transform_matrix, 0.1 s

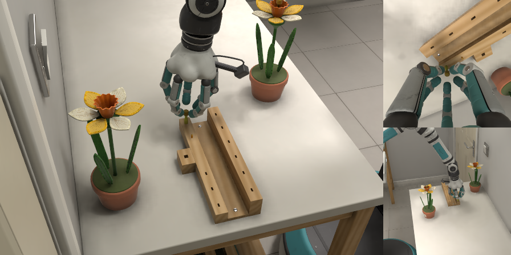R 635 -57 77, 14 1 -99, 99 4 14, 28, tips 0 -22 147, 21 -7 147, 13 17 147, -12 17 147, -21 -7 146. Base. Camera 828 668 704, -20 -71 -68, -96 27 0
matrix: -0.043 0.989 0.140 0.635 0.999 0.042 0.009 -0.057 0.003 0.140 -0.990 0.077; gripper: 0.028; thumb: 0.000 -0.022 0.147; index: 0.021 -0.007 0.147; middle: 0.013 0.017 0.147; ring: -0.012 0.017 0.147; little: -0.021 -0.007 0.146
base: 0.000 0.000 0.000

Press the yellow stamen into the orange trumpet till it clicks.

matrix: -0.043 0.989 0.142 0.637 0.999 0.042 0.009 -0.057 0.003 0.142 -0.990 0.067; gripper: 0.020; thumb: 0.000 -0.017 0.147; index: 0.016 -0.005 0.147; middle: 0.010 0.013 0.147; ring: -0.009 0.013 0.147; little: -0.017 -0.006 0.146
